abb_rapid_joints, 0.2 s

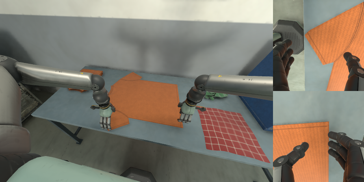R joints 104 34 -125 98 -61 8 -28, 540 -220 97, 0 0 -100, -100 -1 0, 44, tips 0 -32 145, 23 30 146, 0 30 146, -23 30 146. L joints 104 53 -122 124 -67 -4 -21, 419 260 100, 0 -1 -100, 100 2 0, 118, tips 0 69 145, 23 -67 147, 0 -67 147, -23 -67 147. Torso joints 764. Base. Head 12 45. Camera 135 17 693, 69 15 -71, 21 -98 0
T_ROB_R: MoveAbsJ [104.4,34.4,-125.3,98.1,-61.3,7.9,-28.4], vmax, fine, tool0;
T_ROB_R: g_MoveTo 43.8;
T_ROB_R: Set_thumb [0.0,-31.8,144.8];
T_ROB_R: Set_index [23.0,29.7,146.3];
T_ROB_R: Set_middle [0.0,29.7,146.3];
T_ROB_R: Set_ring [-23.0,29.7,146.3];
T_ROB_L: MoveAbsJ [104.4,52.8,-122.5,123.6,-66.9,-4.2,-21.4], vmax, fine, tool0;
T_ROB_L: g_MoveTo 118.0;
T_ROB_L: Set_thumb [0.0,69.0,145.3];
T_ROB_L: Set_index [23.0,-66.7,146.9];
T_ROB_L: Set_middle [0.0,-66.7,146.9];
T_ROB_L: Set_ring [-23.0,-66.7,146.9];
Set_torso [764.1];
Set_base [0.0,0.0,0.0];
Set_head [12.0,44.9];

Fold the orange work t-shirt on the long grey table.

T_ROB_R: MoveAbsJ [103.1,33.9,-125.6,97.1,-60.8,7.7,-28.8], vmax, fine, tool0;
T_ROB_R: g_MoveTo 44.3;
T_ROB_R: Set_thumb [0.0,-31.7,144.6];
T_ROB_R: Set_index [23.0,29.2,146.5];
T_ROB_R: Set_middle [0.0,29.2,146.5];
T_ROB_R: Set_ring [-23.0,29.2,146.5];
T_ROB_L: MoveAbsJ [103.0,53.2,-123.0,122.3,-66.0,-4.7,-23.2], vmax, fine, tool0;
T_ROB_L: g_MoveTo 101.1;
T_ROB_L: Set_thumb [0.0,60.0,145.3];
T_ROB_L: Set_index [23.0,-56.7,146.9];
T_ROB_L: Set_middle [0.0,-56.7,146.9];
T_ROB_L: Set_ring [-23.0,-56.7,146.9];
Set_base [0.0,0.1,0.0];
